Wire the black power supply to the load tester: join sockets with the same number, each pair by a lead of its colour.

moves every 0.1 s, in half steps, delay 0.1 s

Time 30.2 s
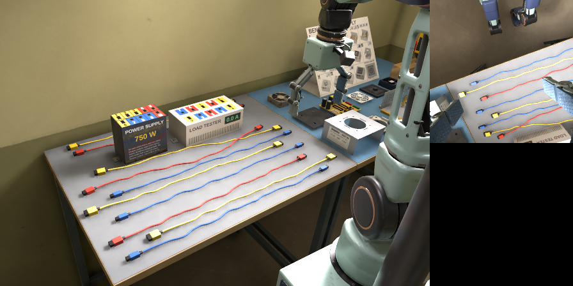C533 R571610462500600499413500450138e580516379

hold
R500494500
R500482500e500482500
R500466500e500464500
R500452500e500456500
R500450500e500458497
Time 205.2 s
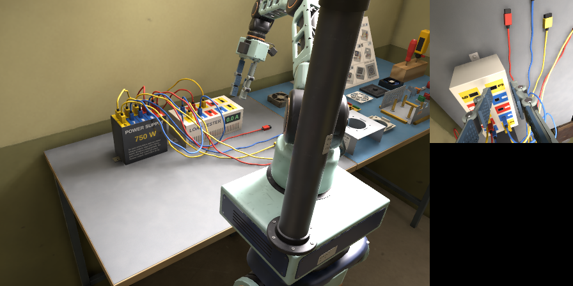C533 R530642548479592466559484421037e562552491

R552516486517490467500
R548518487517490467500
R545518486519488468500
R542518489520488470500
R539520488523490470500
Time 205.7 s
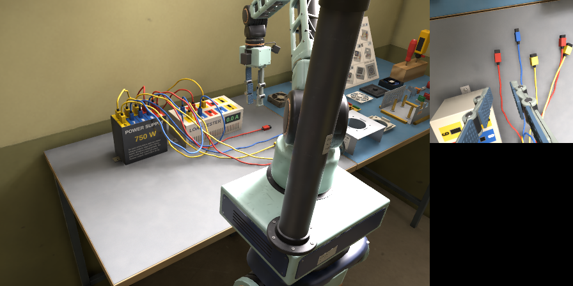C533 R543647544511598482561479424037e556537484

R534520489524490472500
R528520491525488474500
R525520493526488475500
R521520494528490474500
R516520495529492475500
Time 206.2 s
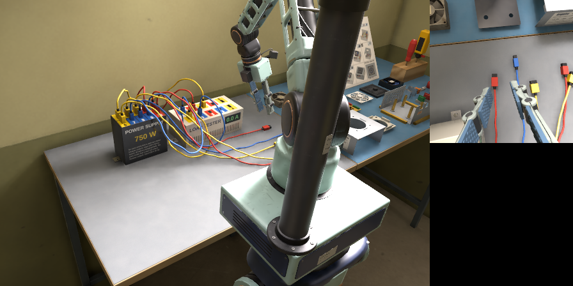C533 R552653542538592509564481425037e542527475

R510520497530492477500e433496481
R508520497529492478500e424506482
R504520499530492480500e407518483
R500520500532494479500e396532481
R498520501533494480500
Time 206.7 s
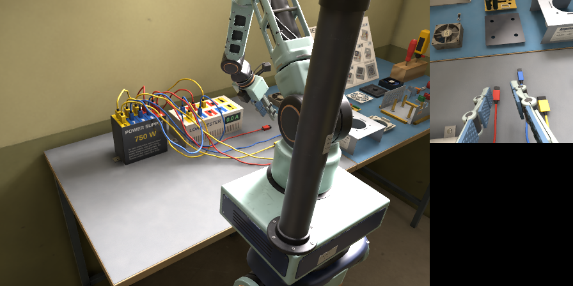C533 R555658541552578534566488426037e526528471

R497522502533496480500
R494522505533498480500
R492526506533498480500
R492528506525498486500
R494528505517498492500
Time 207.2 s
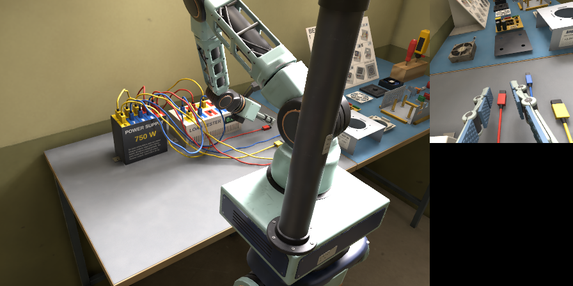C533 R553665543563553557568498426037e496549467

R498518504
hold
hold
hold
R504510502500500500496
R506518505
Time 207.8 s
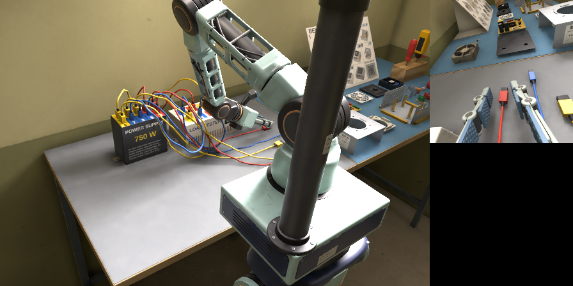C533 R552667543563550559568500427037e494553467

R504522505
R501522502
R500520500
R500516500
hold
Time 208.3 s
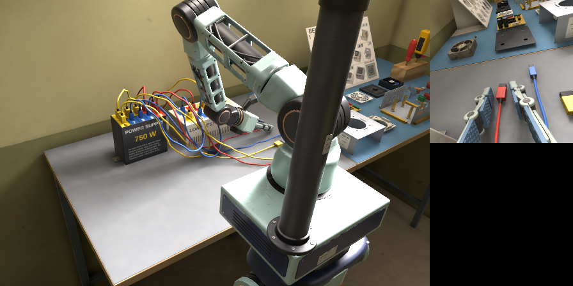C533 R553672544564550559568500427033e493558469

R500510500498500501490
R500510500498500501490
R500510500498498501490
R498510501497498502490
R497510502497500502490
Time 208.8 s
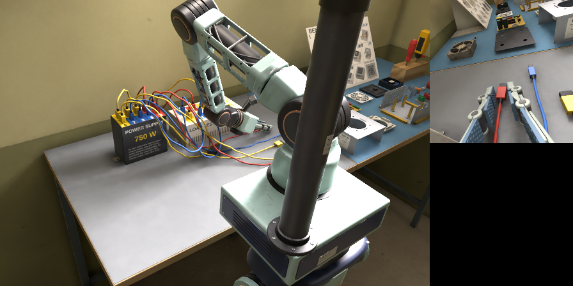C533 R554672544564549559568500427023e492559469

R497510500498500501490
R499508498498500501492
R499508498497500502492
R499508498498500504492
hold
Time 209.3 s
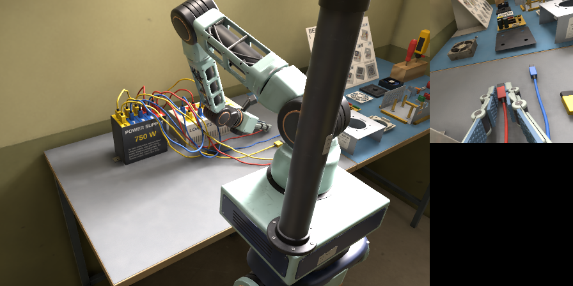C533 R553672544564549559568500427015e493559469

hold
R494488489492500509500
R490466480486500515500
R489448473481502522500
R489448468478504527500
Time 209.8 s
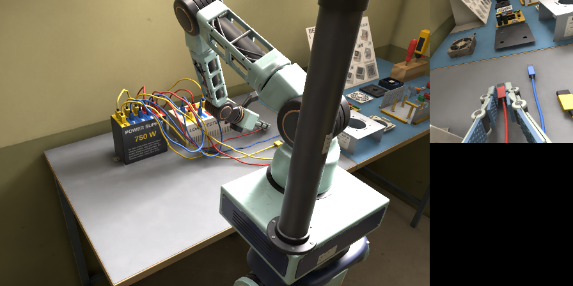C533 R552668541560558556568500427015e498545467

R483452468476504528500
R480454467476502528500
R475454467476502528500
R471456469477502530500
R468458471477502530500
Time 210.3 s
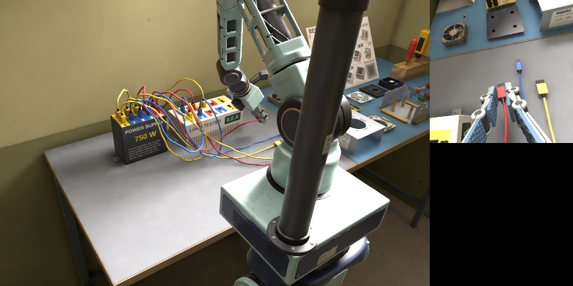C533 R546655532542582540566503425015e523520461

R466460475475502529500
R464462479475502529500
R461464485475504529500
R457470490475502529500
R455474494476502531500
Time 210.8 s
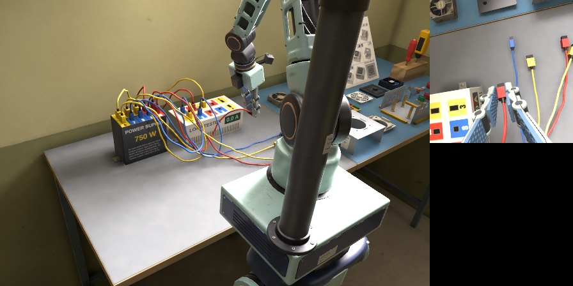C533 R537645526519596520563503422015e546512459

R454478499476502531500
R454480505476502531500
R451486512476502531500
R452492516476502531500
R454496519476502531500
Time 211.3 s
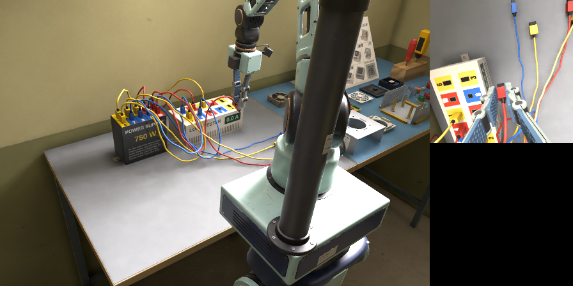C533 R526640527495600500561503421015e557516464

R455498524477502530500
R458504524477502530500
R459508526477504530500
R461514527478504527500
R460518523481502524500
